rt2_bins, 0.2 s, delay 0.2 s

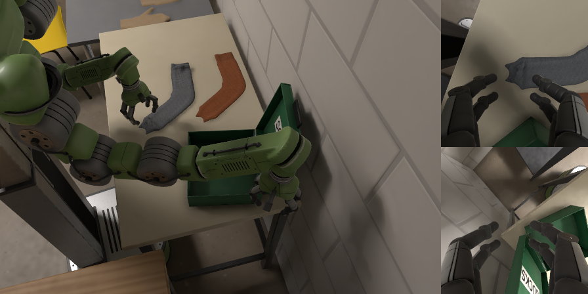R 537 -454 234, 0 1 -100, -71 71 1, 52, tips 18 -34 146, 18 34 147, -18 34 146, -18 -34 146. L 291 93 89, 5 2 -100, 92 40 5, 59, tips 19 37 146, 18 -38 146, -18 -37 147, -18 37 146. Base. Camera 263 -799 1119, 19 52 -83, 93 -36 -1

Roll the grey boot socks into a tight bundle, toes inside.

0 128 129 128 128 128 128 150 128 128 128 128 128 128 128 128 128 128 128 128 128 128 128 128 128 128 135 128 128 128 128 128 128 128 128 128 128 128 128 128 128 128
